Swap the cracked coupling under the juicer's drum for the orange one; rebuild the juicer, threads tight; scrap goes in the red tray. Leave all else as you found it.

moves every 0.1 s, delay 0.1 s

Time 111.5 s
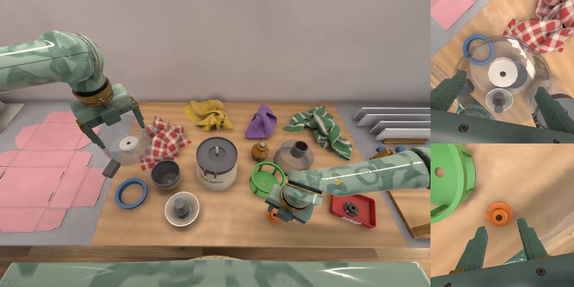C555 R545656288501600500585500447044e609566283 L436603326500600500580500560100e378541284 E500554

hold
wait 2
R501500500
hold
R501500500
hold
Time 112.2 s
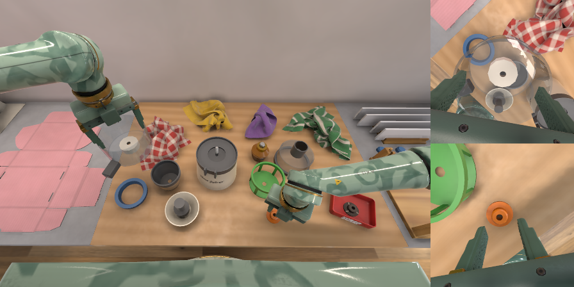C555 R546656288500600500585500447044e609566282 L436603326500600500580500560100e378541284 E500554

hold
R500510502
R500520504
R499524503
R499521501
R500513500
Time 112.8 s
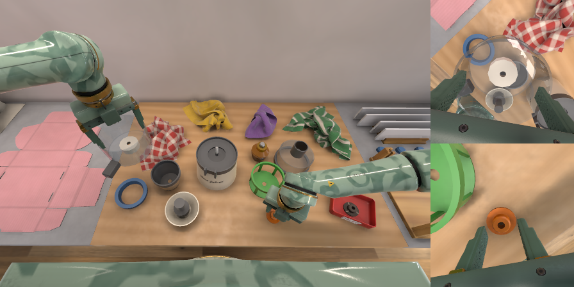C555 R546662290500600500585500447044e607569283 L436603326500600500580500560100e378541284 E500554

hold
hold
hold
hold
R500499500500500500460
R500499500500500500460
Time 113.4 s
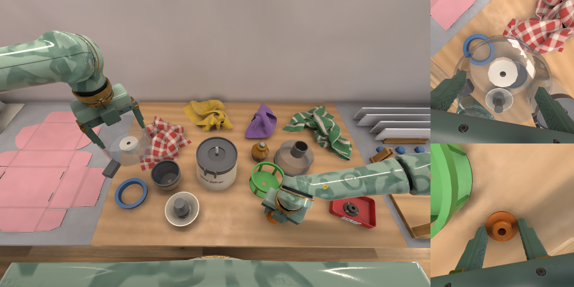C555 R545666290500600500585500447044e606571282 L436603326500600500580500560100e378541284 E500554

R500500499500500500465
R500500499
R500498499
R500488500
R499477501
R494464506
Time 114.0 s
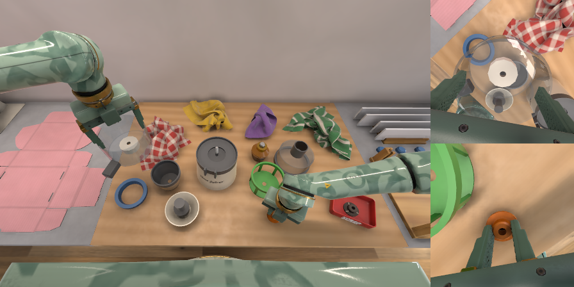C555 R545663290500600500585500447026e606570282 L436603326500600500580500560100e378541284 E500554

R488455511
R482452515
R478453518
R476454521
R474456523500500501500
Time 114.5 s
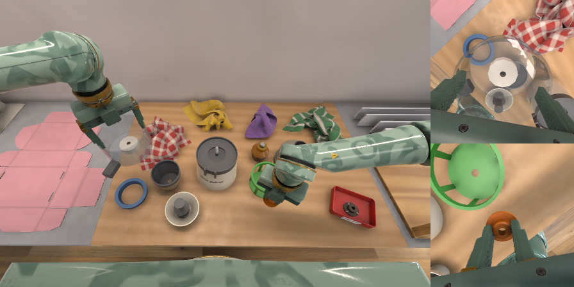C555 R539642296500600500585500447026e605559288 L436603326500600500580500560100e378541284 E500554

R471459525
R469463527
R466469530
R463476532
R462486533
